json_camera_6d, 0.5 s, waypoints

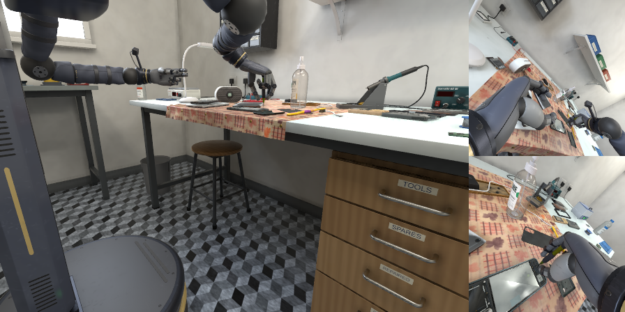R 103 -217 859, 18 91 37, 98 -15 -11, 18, tips 15 30 124, 24 63 125, 7 63 126, -10 40 66, -21 39 60. L -230 -357 1012, 85 15 -50, -53 25 -81, 35, tips 15 -22 124, 24 -72 125, 6 -72 125, -10 -40 66, -22 -39 59. Base. Camera 856, 0 -96 -29
{"right": {"position": [0.103, -0.217, 0.859], "rotation": [0.047, -0.383, 0.923, 0.982, -0.151, -0.113], "gripper": 0.018, "thumb": [0.015, 0.030, 0.124], "index": [0.024, 0.063, 0.125], "middle": [0.007, 0.063, 0.126], "ring": [-0.010, 0.040, 0.066], "little": [-0.021, 0.039, 0.060]}, "left": {"position": [-0.230, -0.357, 1.012], "rotation": [-0.004, -0.956, -0.292, -0.525, 0.251, -0.813], "gripper": 0.035, "thumb": [0.015, -0.022, 0.124], "index": [0.024, -0.072, 0.125], "middle": [0.006, -0.072, 0.125], "ring": [-0.010, -0.040, 0.066], "little": [-0.022, -0.039, 0.059]}, "base": [0.000, 0.000, 0.000]}

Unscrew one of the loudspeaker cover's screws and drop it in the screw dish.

{"right": {"position": [0.104, -0.208, 0.861], "rotation": [0.048, -0.375, 0.926, 0.984, -0.142, -0.109], "gripper": 0.007, "thumb": [0.015, 0.035, 0.124], "index": [0.024, 0.058, 0.125], "middle": [0.007, 0.057, 0.126], "ring": [-0.010, 0.040, 0.065], "little": [-0.021, 0.039, 0.060]}, "left": {"position": [-0.228, -0.357, 1.013], "rotation": [-0.002, -0.957, -0.291, -0.525, 0.249, -0.814], "gripper": 0.035, "thumb": [0.016, -0.022, 0.124], "index": [0.024, -0.071, 0.125], "middle": [0.006, -0.072, 0.125], "ring": [-0.010, -0.040, 0.066], "little": [-0.021, -0.039, 0.059]}, "base": [0.000, 0.000, 0.000]}
